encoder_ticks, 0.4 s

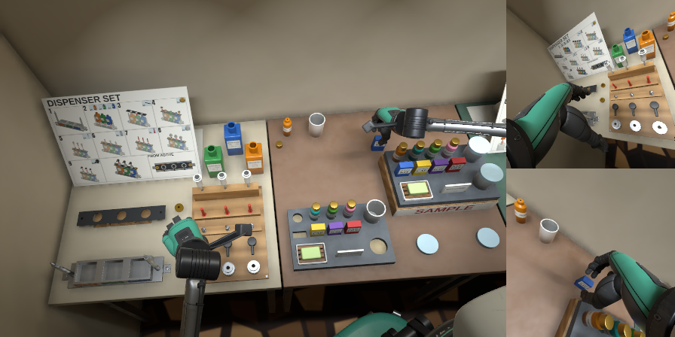R joints 107 58 -113 98 57 -66 80, 582 -317 131, 0 0 -100, 87 -49 0, 33, tips 15 23 124, 24 71 125, 6 71 125, -10 41 66, -21 39 60. L joints 78 69 -60 109 65 -76 38, 538 295 242, 1 1 -100, -100 0 -1, 96, tips 15 12 123, 21 -106 124, 4 -106 125, -13 -107 122, -28 -104 102. Torso joints 270. Base. Camera 216 294 1056, 45 -23 -87, -53 -84 -6
3267,2709,767,3165,2695,1299,2962,33,15,23,124,24,71,125,6,71,125,-10,41,66,-21,39,60,2936,2829,1371,3291,2790,1186,2483,96,15,12,123,21,-106,124,4,-106,125,-13,-107,122,-28,-104,102,270,0,0,2048

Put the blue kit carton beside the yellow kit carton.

3230,2694,747,3076,2685,1338,2982,33,15,23,124,24,71,125,6,71,125,-10,41,66,-21,39,60,2936,2830,1371,3291,2791,1186,2483,96,15,12,123,21,-106,124,4,-106,125,-13,-107,122,-28,-104,102,270,0,0,2048
